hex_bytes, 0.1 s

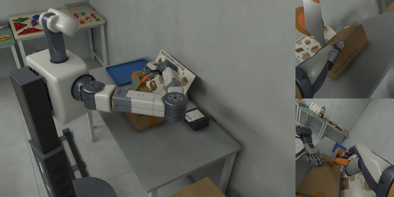R 4 816 1311, -26 91 31, -36 -39 85, 19, tips 15 31 123, 25 64 125, 7 66 126, -10 43 56, -22 42 51. L -194 1078 1357, 31 95 -10, -95 31 -4, 32, tips 55 -104 74, 27 -146 95, 4 -158 96, -16 -149 91, -40 -126 82. Base. Camera 1154, 0 59 80, 100 0 0

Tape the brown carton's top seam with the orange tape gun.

7F27597B38017D37F2F4D800800800800800800800800800800800800800800800800800800800800800D188008008008008008008008008007FE819815800800800800800800
